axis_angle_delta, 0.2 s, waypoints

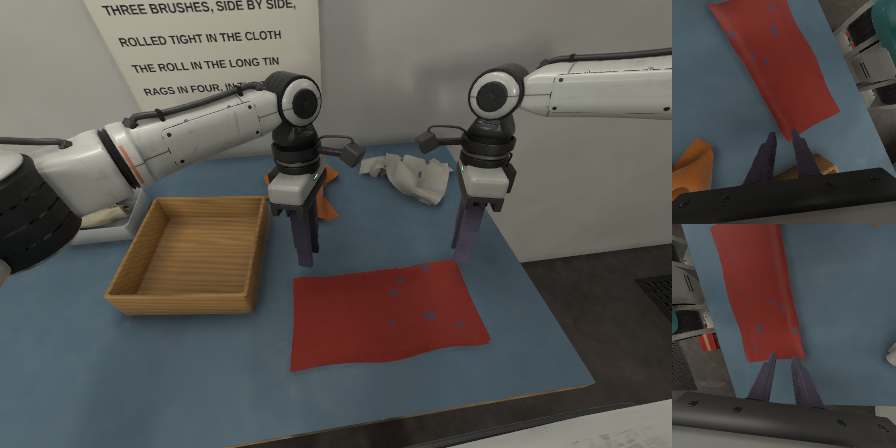R 409 -284 86, -27 1 -96, 89 -39 -26, 28. L 454 -20 79, -25 1 -97, -89 39 24, 28. Base. Head -10 50. Camera 146 -13 519, 63 -11 -76, -18 -98 0

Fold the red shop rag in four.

right position: -1.3 1.1 0.5; rotation: -0.27 -0.13 -0.95 8.4
left position: -0.1 -1.3 0.4; rotation: -0.21 -0.17 -0.96 8.3
head: -0.1 0.0
